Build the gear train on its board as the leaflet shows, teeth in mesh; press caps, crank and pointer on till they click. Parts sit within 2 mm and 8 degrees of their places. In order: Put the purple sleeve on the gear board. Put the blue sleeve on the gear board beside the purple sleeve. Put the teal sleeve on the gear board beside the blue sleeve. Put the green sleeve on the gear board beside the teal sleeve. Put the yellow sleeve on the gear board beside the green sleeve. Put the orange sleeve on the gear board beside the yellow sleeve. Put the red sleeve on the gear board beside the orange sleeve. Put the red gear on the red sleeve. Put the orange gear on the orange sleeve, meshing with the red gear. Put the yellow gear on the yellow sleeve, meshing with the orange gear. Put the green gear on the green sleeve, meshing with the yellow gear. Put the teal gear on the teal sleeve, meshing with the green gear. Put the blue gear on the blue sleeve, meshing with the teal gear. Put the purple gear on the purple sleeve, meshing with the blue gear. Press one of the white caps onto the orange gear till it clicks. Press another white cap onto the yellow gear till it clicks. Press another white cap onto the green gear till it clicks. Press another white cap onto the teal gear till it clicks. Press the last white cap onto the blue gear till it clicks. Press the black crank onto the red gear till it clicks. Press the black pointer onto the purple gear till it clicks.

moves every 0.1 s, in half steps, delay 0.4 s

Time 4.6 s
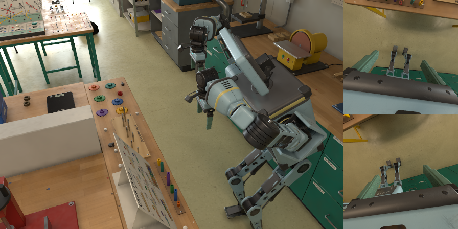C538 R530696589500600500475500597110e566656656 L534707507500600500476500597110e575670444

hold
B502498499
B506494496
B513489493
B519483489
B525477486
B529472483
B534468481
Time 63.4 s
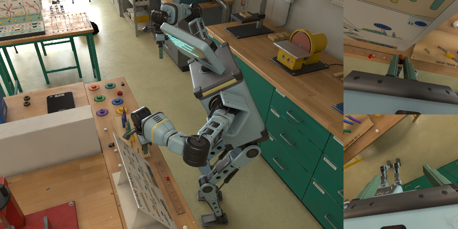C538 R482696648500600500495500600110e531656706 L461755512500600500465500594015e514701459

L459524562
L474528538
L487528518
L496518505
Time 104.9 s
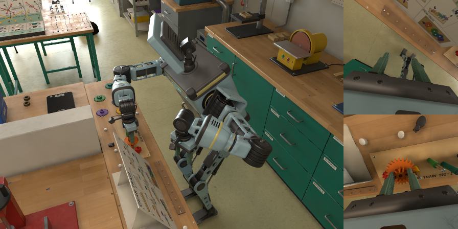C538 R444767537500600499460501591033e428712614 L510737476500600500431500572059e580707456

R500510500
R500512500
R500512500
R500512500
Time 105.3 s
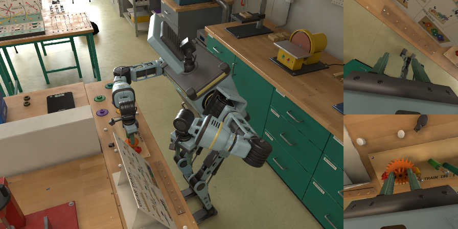C538 R444769537500600499460501591033e428714614 L510737476500600500431500572059e580707456

R500512500
R500510500
R500506500
hold
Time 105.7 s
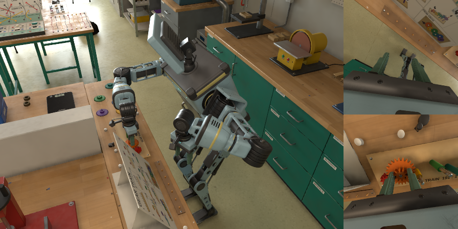C538 R444772537500600499460501591033e428715614 L510737476500600500431500572059e580707456

hold
R500502500502500500515
hold
hold
hold
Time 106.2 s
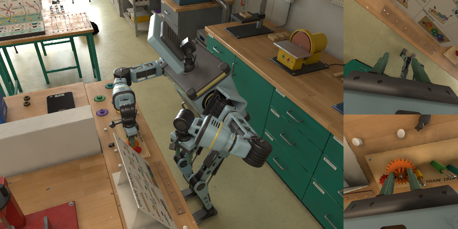C538 R444773537500600499460501591033e428716614 L510737476500600500431500572059e580707456

R500482500
R498452502
R494430518
R488424544500498500500
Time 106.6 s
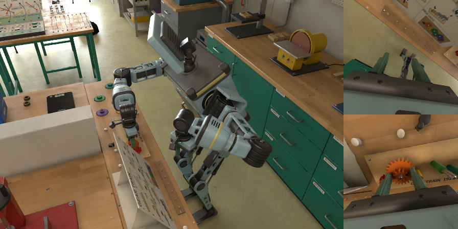C538 R444773538500600500460500591048e428716613 L510737476500600500431500572059e580707456

R482432568500496500500
R476446584500496500500
R472464594500496500500
R472476598500496500500
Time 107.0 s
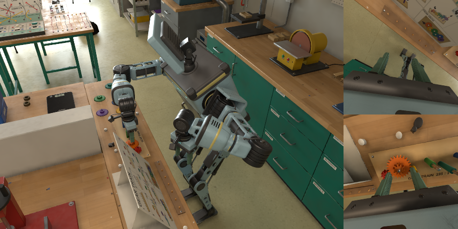C538 R442761542500600500459500591048e427709618 L510737476500600500431500572059e580707456

R470484600502494500500e486490598
R470488600
R470488602502496498500
R472488600500496500500
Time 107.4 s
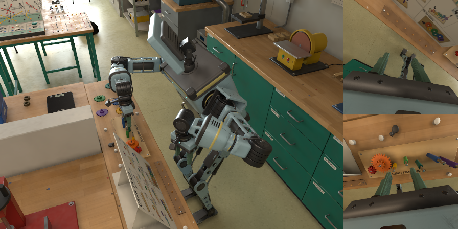C538 R437751561500600499456501590048e422706637 L510737476500600500431500572059e580707456

R472492600502494500500
R470492600502494500500
R470496600e526502602
R472502600500496500500
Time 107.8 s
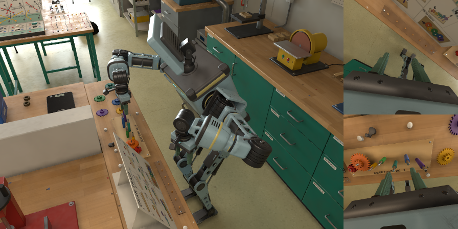C538 R430749582500600499453501588048e421705659 L510737476500600500431500572059e580707456

R472510600500496500500
R472526596502496500500
R474542584502496500500
R480564568
